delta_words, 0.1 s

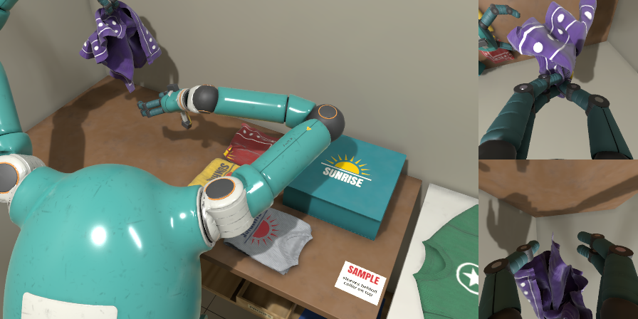R -248 724 1036, -71 42 56, -62 -1 -78, 59, tips 0 -39 145, 12 38 147, -12 38 146. L -337 471 1099, 23 88 41, -73 -12 67, 0, tips 0 10 146, 12 -3 147, -12 -3 147. Base. Camera 897, 0 68 74, 100 0 0

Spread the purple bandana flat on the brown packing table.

R right 0 open 1t500500500i500500500m500500500 L right 0t500484493i500512494m500511495
